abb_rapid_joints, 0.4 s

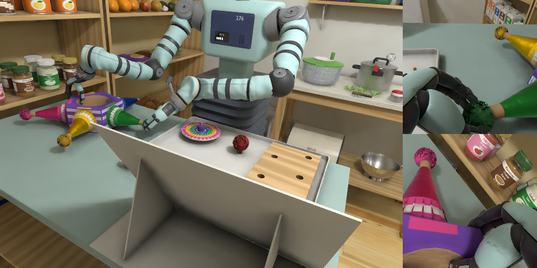R joints 38 11 16 77 10 -124 107, 532 -417 78, 0 0 -100, 13 -99 0, 34, tips 13 18 104, 18 66 106, 4 65 106. L joints 58 23 -75 90 33 -56 141, 480 -103 53, 2 -72 -69, -97 -19 17, 32, tips 12 -16 104, 17 -61 105, 3 -61 106. Torso joints 332. Base. Camera 1159 483 470, -78 -43 -45, -50 86 6
T_ROB_R: MoveAbsJ [37.8,11.5,16.1,77.4,10.4,-123.7,107.1], vmax, fine, tool0;
T_ROB_R: g_MoveTo 34.4;
T_ROB_R: Set_thumb [12.6,18.4,104.1];
T_ROB_R: Set_index [17.8,65.6,105.5];
T_ROB_R: Set_middle [3.7,65.2,105.5];
T_ROB_L: MoveAbsJ [57.6,22.5,-75.2,89.6,32.8,-56.2,141.2], vmax, fine, tool0;
T_ROB_L: g_MoveTo 32.1;
T_ROB_L: Set_thumb [11.8,-16.4,104.3];
T_ROB_L: Set_index [17.3,-60.9,105.5];
T_ROB_L: Set_middle [3.4,-61.4,105.7];
Set_torso [331.6];
Set_base [0.0,0.0,0.0];

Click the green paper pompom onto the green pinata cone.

T_ROB_R: MoveAbsJ [38.3,11.0,16.7,78.1,10.4,-124.9,107.1], vmax, fine, tool0;
T_ROB_R: g_MoveTo 21.0;
T_ROB_R: Set_thumb [13.1,19.9,104.2];
T_ROB_R: Set_index [17.8,64.3,105.5];
T_ROB_R: Set_middle [3.7,64.3,105.5];
T_ROB_L: MoveAbsJ [57.4,27.1,-74.6,94.9,34.8,-57.6,140.5], vmax, fine, tool0;
T_ROB_L: g_MoveTo 26.6;
T_ROB_L: Set_thumb [12.2,-18.4,104.4];
T_ROB_L: Set_index [17.4,-59.9,105.5];
T_ROB_L: Set_middle [3.4,-60.8,105.7];
